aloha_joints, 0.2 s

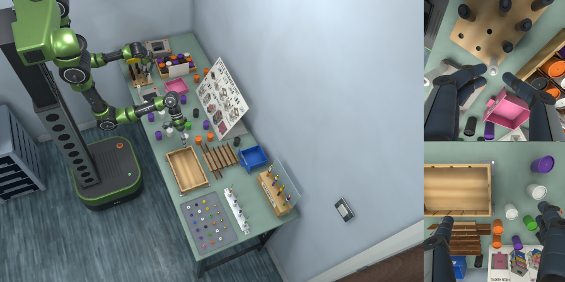R joints 14 2 111 -37 -97 -119, 458 -385 179, 0 0 -100, -9 100 0, 126, tips 0 -75 146, 12 74 147, -12 74 147. L joints -11 -7 109 -27 -72 -138, 467 192 106, -1 1 -100, 87 50 -1, 24, tips 0 21 146, 12 -20 146, -12 -20 147. Torso joints 732. Base. Camera 140 -1304 1669, 27 46 -84, 91 -40 7
[-0.197, -0.128, 1.905, -0.465, -1.256, -2.401, 0.19, 0.000, 0.021, 0.146, 0.012, -0.020, 0.146, -0.012, -0.020, 0.147, 0.248, 0.042, 1.942, -0.653, -1.686, -2.084, 1.00, 0.000, -0.075, 0.146, 0.012, 0.074, 0.147, -0.012, 0.074, 0.147, 0.732, 0.000, 0.000, 0.000]

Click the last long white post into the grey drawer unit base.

[-0.198, -0.134, 1.867, -0.470, -1.212, -2.376, 0.19, 0.000, 0.021, 0.145, 0.012, -0.020, 0.146, -0.012, -0.020, 0.146, 0.248, 0.042, 1.942, -0.653, -1.686, -2.084, 1.00, 0.000, -0.075, 0.146, 0.012, 0.074, 0.147, -0.012, 0.074, 0.147, 0.732, 0.000, 0.000, 0.000]
